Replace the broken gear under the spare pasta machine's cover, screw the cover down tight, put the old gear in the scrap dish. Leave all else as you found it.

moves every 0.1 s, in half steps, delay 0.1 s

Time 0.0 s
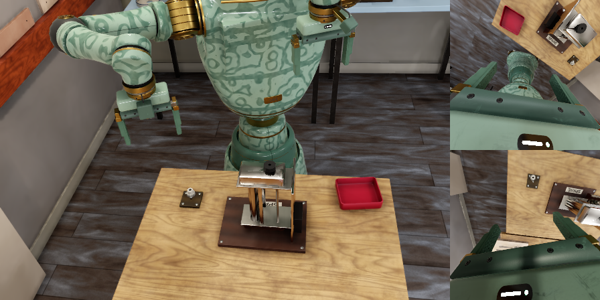C542 R441662445499600500597501523110e391618495 L543643473500600501403500478110e604587512

hold
B502499494
B506496479
B510493462
R496502498 B513491453
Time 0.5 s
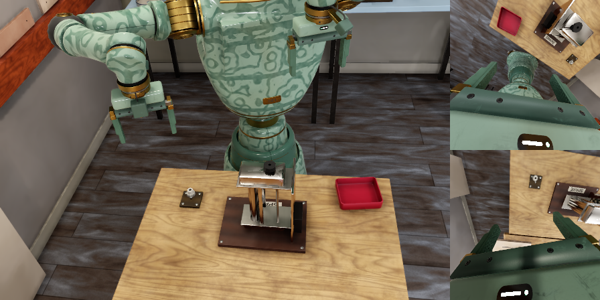C542 R436662446499600500598501519110e389618497 L539643470500600501402500482110e602587508

L497500499 B513492455
B509494468
B503498486
R503496505
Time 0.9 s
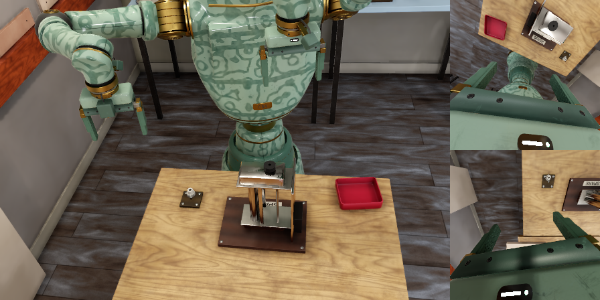C542 R419662449499600500600501507110e378618507 L524643462500600501400500493110e591587491

hold
hold
L497500499
hold
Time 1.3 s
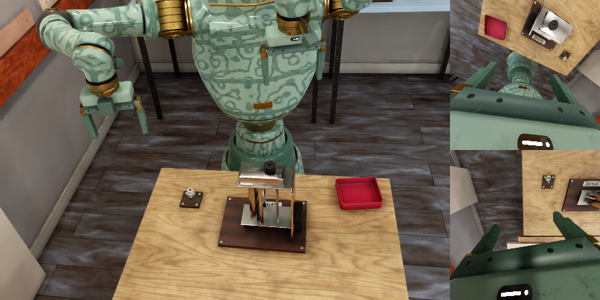C542 R420662450499600500600501508110e378618508 L525643462500600501400500493110e591587491

hold
hold
hold
R503500501500500500496 L502500499
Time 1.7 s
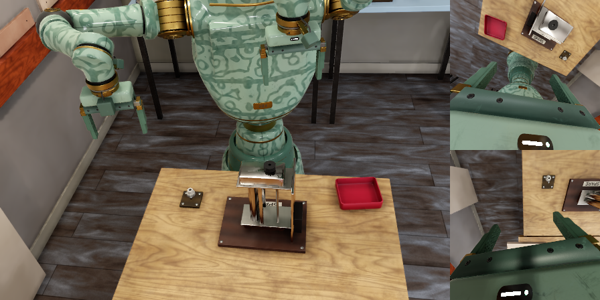C542 R420662450499600500600501508110e378618507 L525643462500600501400500493110e591587491

R522502497500506500500 L510508493500508500500
R547506495500512500493 L520516484500516500495
R576510487500520500500 L533528470500526500500
R596512485500526500492 L541536460500532500496
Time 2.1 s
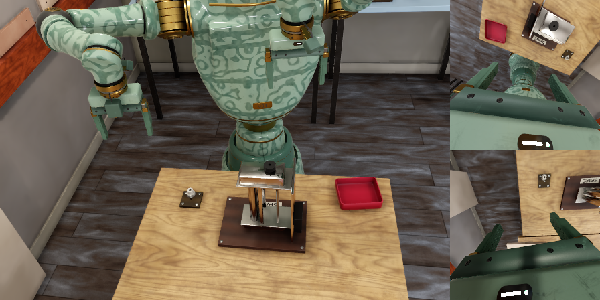C542 R427663449499600500600501501099e380617505 L527645460500600501400500501105e593589490

R607514483500528500500 L546540457500536500500
R610514484499528498493 L546538457498536501497
R611514483499530498500 L544540458498536501500
R611514483499530498492 L547540459499536498496
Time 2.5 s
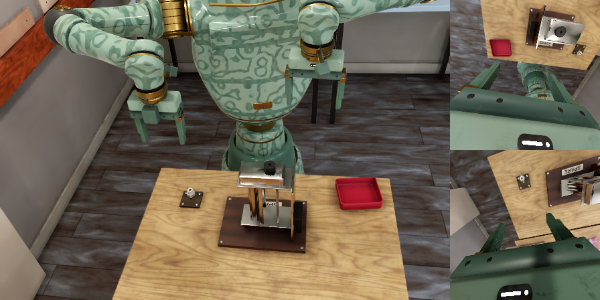C542 R449666445499600500598501480084e391611491 L537654450499600501404499528098e599600486

R611514483501528497500 L547540456499538498500
R610516484501528497492 L546538457500538500497
R610514484499530498500 L544540458500536500500
R610514484499530498492 L544540458497536499496
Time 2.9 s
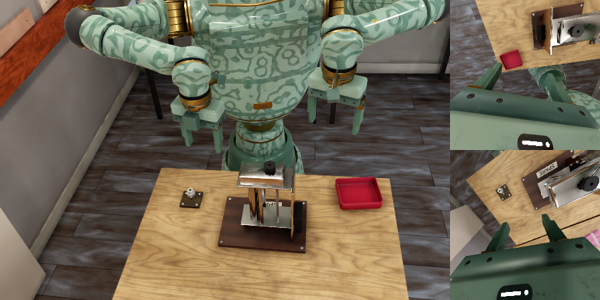C542 R473670441499600501591501459068e410606478 L547663441500600501416499554091e604611484

R610514484499528498500 L547540459497536499500
R610514484499528498495 L545540460499536498500
R598512484498526497500 L540536463500534500500
R582510486498522497500 L534530468498528501497
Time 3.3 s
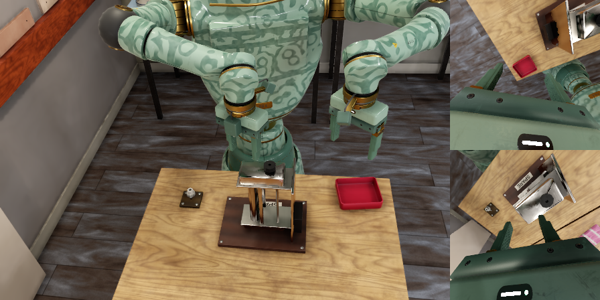C542 R496673437499600501581501441055e432605470 L557672432500600501433499574087e607622483

R561506490499516498500 L523520477497520499500
R540504495499512498500 L515512487499512498500
R518502498 L507504496499506498500
R504500499499502498497 L500500500
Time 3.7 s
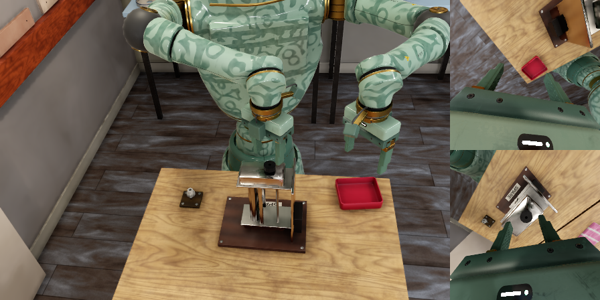C542 R508675435500600500573500432055e445606468 L562676427500600500444500583084e608627482

R499498498500500500500
hold
hold
hold
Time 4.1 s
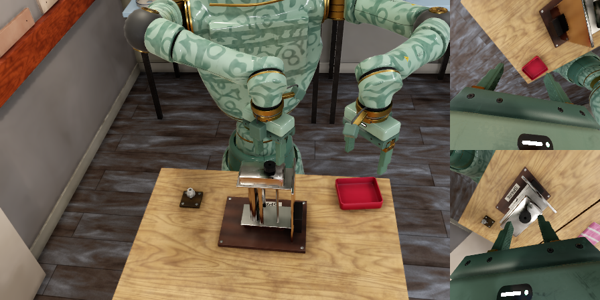C542 R508675435500600500573500432052e446606468 L561676427500600500444500583084e608627482

hold
hold
R499498503
L498498501
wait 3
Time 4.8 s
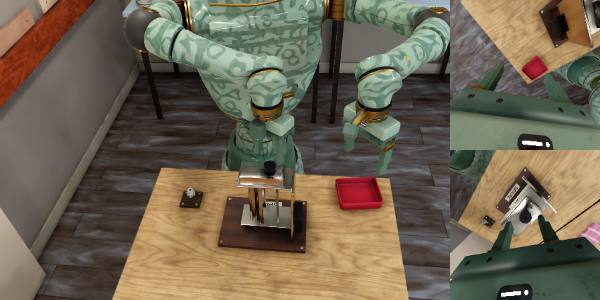C542 R508675435500600500573500432052e446606468 L561676427500600500444500583084e608627482

R498502501500506500500
R498506501500514500500
R500508500500518500500
R500510500500520500500
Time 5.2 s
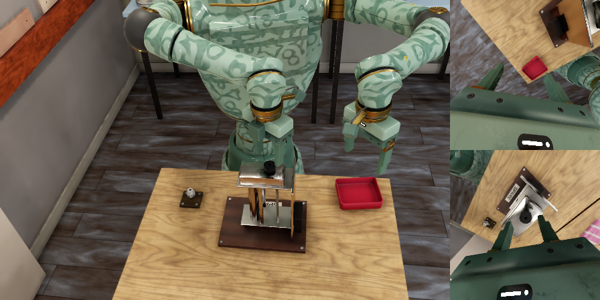C542 R508676435500600500568500427052e446606468 L561676427500600500444500583084e608627482

R500510500500522500500
R498512501500522500497
R498512501500520500500
R498512501500518500496
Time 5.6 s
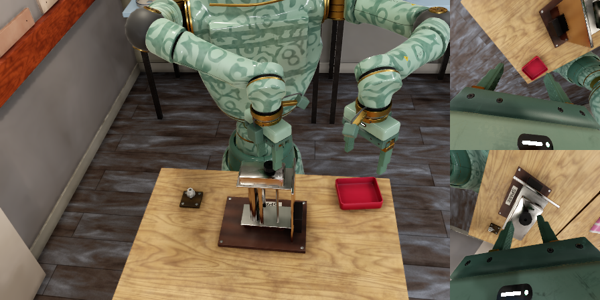C542 R508678435500600500556500417049e446606468 L561676427500600500444500583084e608627482

R501514502500516500500
R501514502500516500497
R501514502500516500500
R498512501500516500500
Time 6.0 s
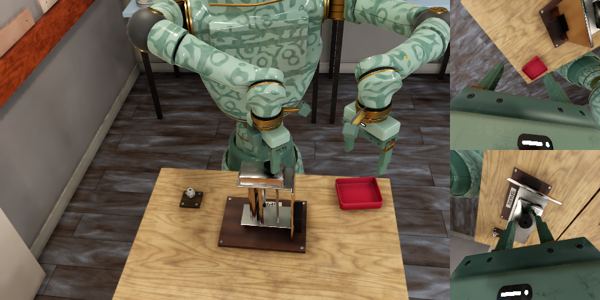C542 R508682435500600500545500411042e447606467 L561676427500600500444500583084e608627482

R498510501500514500500
R501506502499512498500
R501504502500518500500
R498500501500524500497
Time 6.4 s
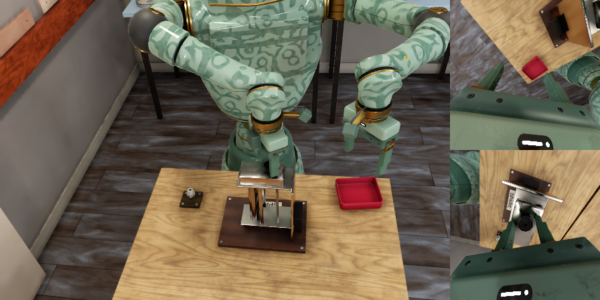C542 R508684435500600500535500406042e448606467 L561676427500600500444500583084e608627482

R498498501500526500500
R499498503500524500500
R501498502500516500500
hold
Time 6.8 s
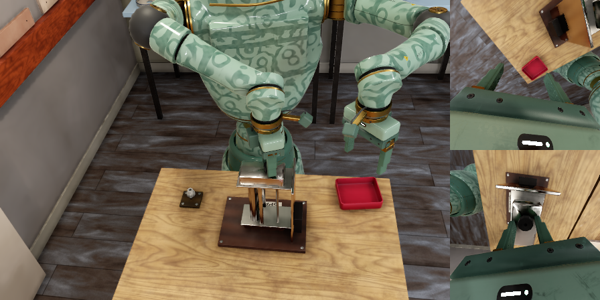C542 R508684435500600500517500401039e449605468 L561676427500600500444500583084e608627482

R500500500
R498500501500500500480
hold
hold
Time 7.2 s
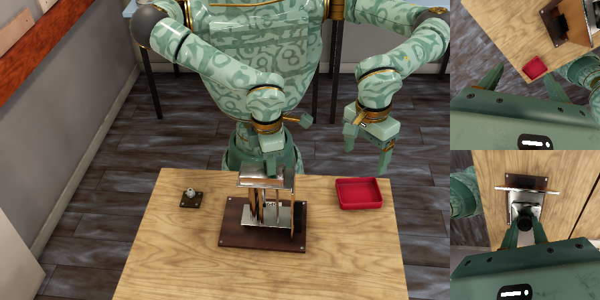C542 R508684435500600500516500401028e449605468 L561676427500600500444500583084e608627482

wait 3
R499498503500476500500
R499498503500450500500
R499498503498422501500
R501498504498400501500e484526491
